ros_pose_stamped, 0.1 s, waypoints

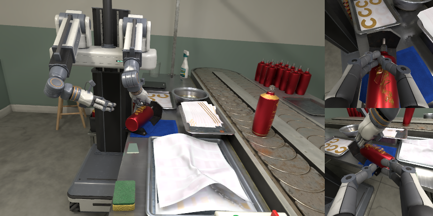R 422 99 152, -34 85 -41, 93 38 1, 9, tips 0 -14 146, 12 13 147, -12 13 146. L 281 242 114, -67 22 -71, 35 94 -5, 0, tips 0 5 146, 12 -4 147, -12 -8 147. Camera 1325 284 529, -92 5 -38, 3 100 7
right_pose: {position: {x: 0.4223, y: 0.0993, z: 0.1525}, orientation: {x: -0.465, y: -0.698, z: -0.307, w: 0.450}}
right_gripper: {position: 0.0092}
right_thumb: {thumb_x: 0.0000, thumb_y: -0.0137, thumb_z: 0.1456}
right_index: {index_x: 0.0115, index_y: 0.0127, index_z: 0.1467}
right_middle: {middle_x: -0.0115, middle_y: 0.0125, middle_z: 0.1463}
left_pose: {position: {x: 0.2814, y: 0.2424, z: 0.1140}, orientation: {x: -0.172, y: -0.908, z: -0.046, w: 0.380}}
left_gripper: {position: 0.0000}
left_thumb: {thumb_x: 0.0000, thumb_y: 0.0046, thumb_z: 0.1462}
left_index: {index_x: 0.0115, index_y: -0.0044, index_z: 0.1472}
left_middle: {middle_x: -0.0115, middle_y: -0.0076, middle_z: 0.1472}

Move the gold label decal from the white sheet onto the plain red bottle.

right_pose: {position: {x: 0.4221, y: 0.1002, z: 0.1524}, orientation: {x: -0.466, y: -0.701, z: -0.305, w: 0.446}}
right_gripper: {position: 0.0099}
right_thumb: {thumb_x: 0.0000, thumb_y: -0.0140, thumb_z: 0.1457}
right_index: {index_x: 0.0115, index_y: 0.0130, index_z: 0.1470}
right_middle: {middle_x: -0.0115, middle_y: 0.0134, middle_z: 0.1472}
left_pose: {position: {x: 0.2816, y: 0.2426, z: 0.1139}, orientation: {x: -0.170, y: -0.910, z: -0.047, w: 0.374}}
left_thumb: {thumb_x: 0.0000, thumb_y: -0.0013, thumb_z: 0.1434}
left_index: {index_x: 0.0115, index_y: 0.0010, index_z: 0.1454}
left_middle: {middle_x: -0.0115, middle_y: -0.0030, middle_z: 0.1462}
